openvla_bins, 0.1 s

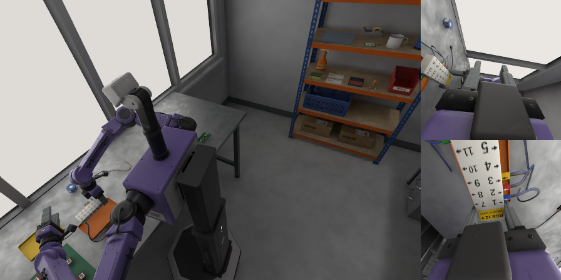R -565 308 1155, 10 71 70, -84 -32 44, 55. L -665 307 932, -47 -58 66, -10 -71 -69, 45. Base. Camera 1074, -10 -71 -69

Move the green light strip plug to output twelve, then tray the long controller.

129 136 135 128 128 128 121 128 128 128 128 128 128 122 128 128 128
